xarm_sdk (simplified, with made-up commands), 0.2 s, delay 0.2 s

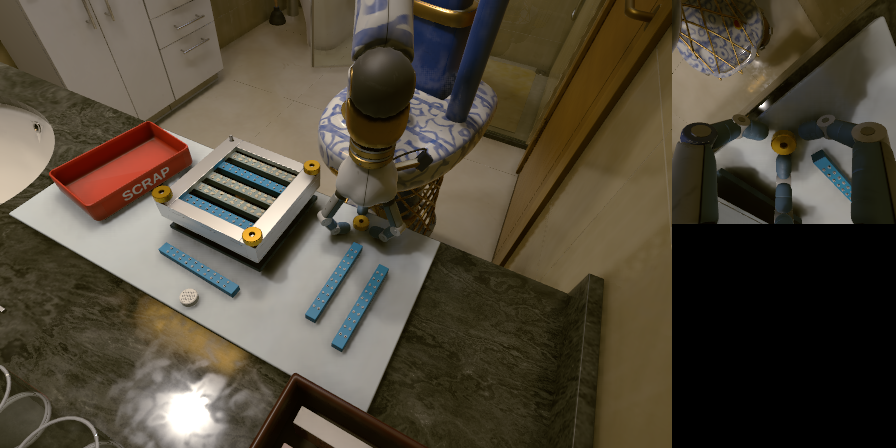R 388 207 10, 1 0 -100, 85 53 0, 37, tips 0 -27 132, 23 12 132, -23 13 132. Camera 722 414 481, -51 -39 -77, -65 76 4
arm.set_servo_cartesian([387.7, 207.1, 10.0, 179.8, 0.3, 122.0])
arm.set_gripper_position(219)
arm.move_thumb(0.0, -26.8, 132.1)
arm.move_index(22.9, 12.4, 132.0)
arm.move_middle(-22.7, 12.8, 132.5)

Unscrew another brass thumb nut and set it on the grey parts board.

arm.set_servo_cartesian([392.2, 204.9, 53.1, 179.7, 0.3, 114.4])
arm.set_gripper_position(225)
arm.move_thumb(0.0, -26.8, 132.9)
arm.move_index(23.1, 13.3, 132.8)
arm.move_middle(-23.3, 12.7, 132.3)
